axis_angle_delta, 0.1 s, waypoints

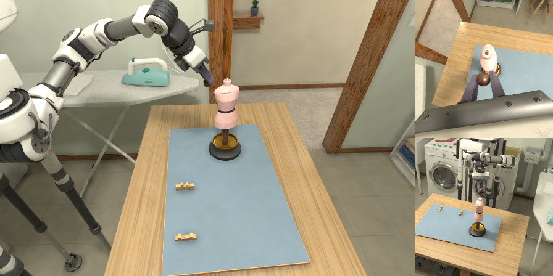R 675 280 333, 45 30 -84, 53 -85 -1, 26. Base. Camera 728 -407 680, -6 75 -65, 100 7 -2

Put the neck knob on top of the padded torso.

position: 1.6 -0.4 2.1; rotation: 0.05 -0.12 0.99 3.0; gripper: 0.0
base: -0.1 0.0 0.0
